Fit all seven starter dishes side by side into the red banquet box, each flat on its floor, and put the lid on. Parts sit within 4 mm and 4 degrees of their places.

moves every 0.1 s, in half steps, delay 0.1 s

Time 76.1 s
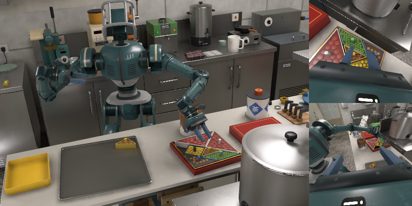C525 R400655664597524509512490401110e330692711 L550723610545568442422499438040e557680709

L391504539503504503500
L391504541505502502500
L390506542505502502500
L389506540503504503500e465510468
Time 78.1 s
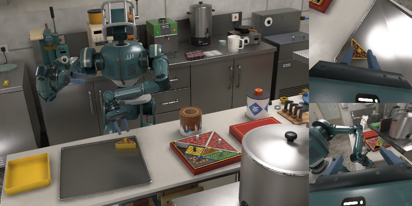C525 R400655664597524509512490401110e330692711 L446731647534578447416500446040e500672678

hold
hold
hold
L501506497
L503512497
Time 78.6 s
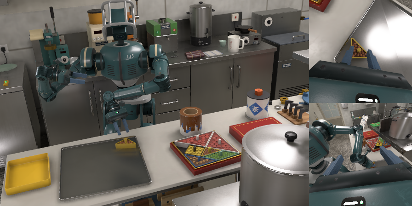C525 R400655664597524509512490401110e330692711 L446731647534578447416500446040e500672678

L506522493
L507530491
L508534488
L508532488
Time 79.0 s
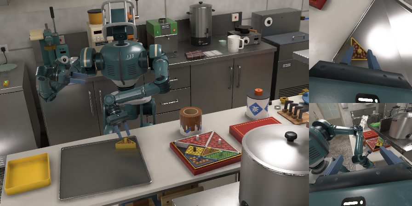C525 R400655664597524509512490401110e330692711 L447737646534578447416500446040e501674678

L505524492
L503516497
hold
hold
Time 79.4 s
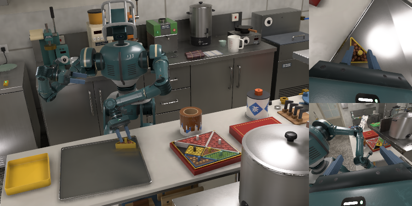C525 R400655664597524509512490401110e330692711 L449741645534578447416500446040e501677679

hold
L500500500500500500460
hold
hold
hold
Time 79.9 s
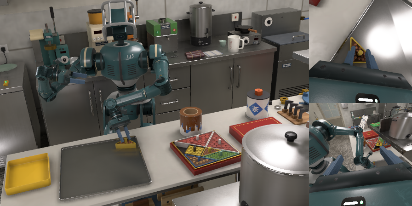C525 R400655664597524509512490401110e330692711 L449741645534578447416500446027e501677679

hold
hold
hold
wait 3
L500490500
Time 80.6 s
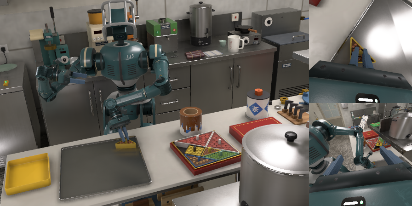C525 R400655664597524509512490401110e330692711 L449741645534578447416500446013e501677679

L500476500
L500454500
L502436499
L519426495500508500500
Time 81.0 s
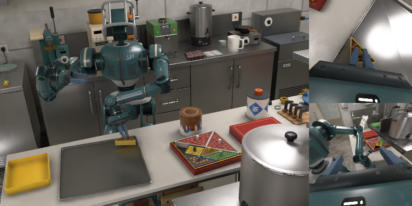C525 R400655664597524509512490401110e330692711 L449735645533578447416500446013e502674679

L541428489500518500500
L563446480499526498500
L574466476499532498500
L582482473499536498500e616472535
